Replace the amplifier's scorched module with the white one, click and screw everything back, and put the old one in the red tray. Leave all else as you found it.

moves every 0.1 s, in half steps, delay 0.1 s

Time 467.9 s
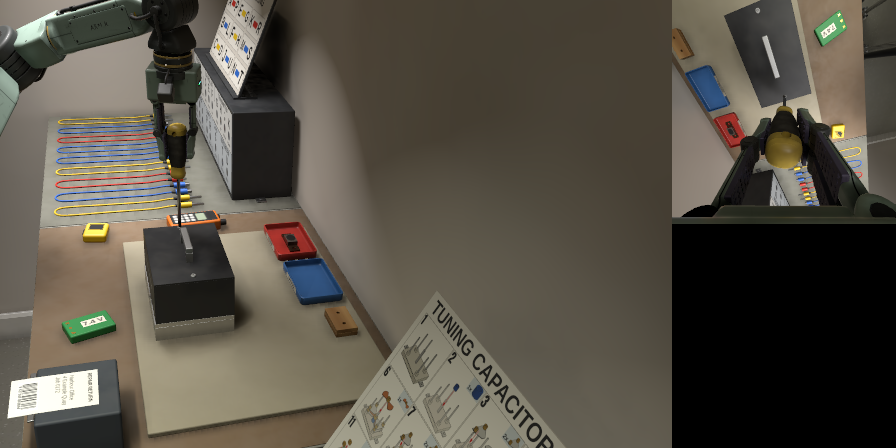C527 R438616547502600505402501519032e358590571

R500502500500618500500e495514507
R500502500500618500500e490506502
R500502500500618500500e487498499
R500502500500618500500e495504502
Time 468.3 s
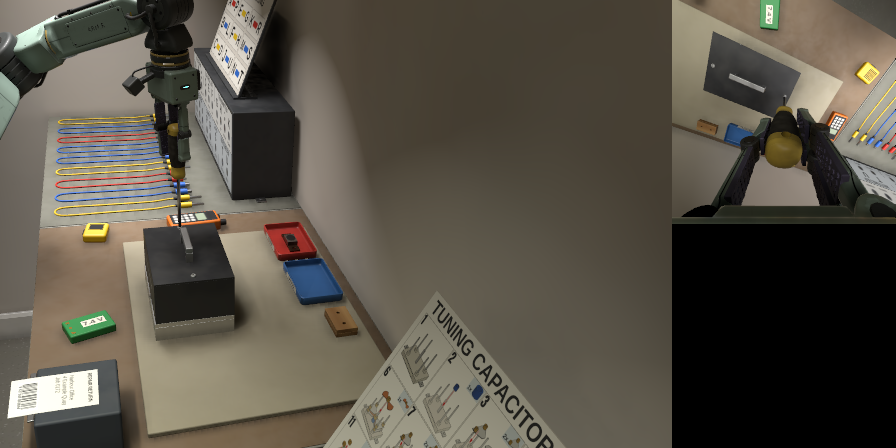C527 R438616547505600502453501588032e357591571

R500502500499616502500e498506504
R500502500499616502500e499502502
R500502500498618499500e504506502
R500502500498618499500e504504502
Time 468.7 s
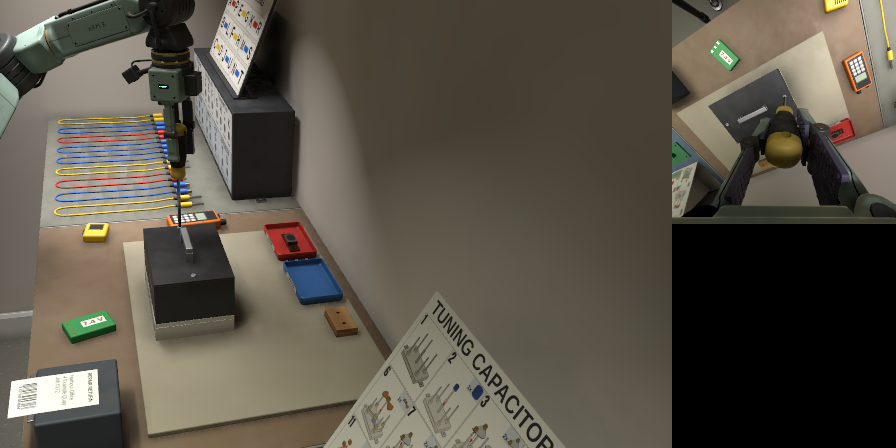C527 R438616547504600497537501593032e357592572

R500502500500616500500e507498499
R500502500500616500500e505494498
R500502500499618502500e511500500
R500502500499616502500e515502500
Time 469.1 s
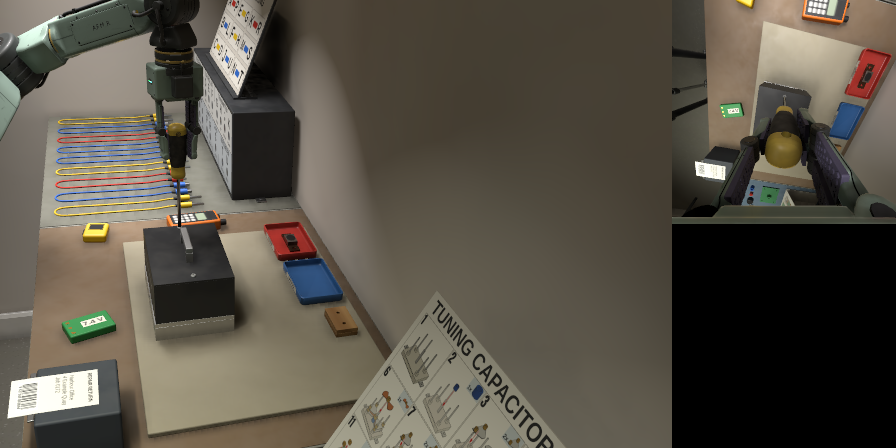C527 R438616547501600495592501540032e358592572

R500502500499616502500e510496498
R500502500500614500500e505488493
R500502500500616500500e506492496
R500502500499618502500e510496498
